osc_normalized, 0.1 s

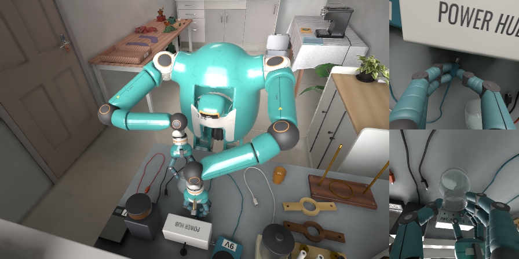R 352 -80 95, 37 13 -92, -36 93 -1, 40, tips 0 -28 145, 12 29 147, -12 28 146. L 470 8 41, 3 2 -100, 11 -99 -2, 5, tips 0 11 143, 12 -10 147, -12 -12 144. Base. Camera 881 147 828, -73 -23 -65, -26 96 -5

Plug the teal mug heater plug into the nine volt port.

[0.000, 0.000, 0.000, 0.000, 0.000, 0.000, 0.61, 0.000, 0.000, 0.000, 0.000, 0.000, 0.000, 0.000, 0.000, 0.000, 0.004, 0.003, 0.005, 0.000, 0.000, 0.000, 1.00, 0.000, 0.000, 0.000, 0.000, 0.000, 0.000, 0.000, 0.000, 0.000, 0.000, 0.000, 0.000]
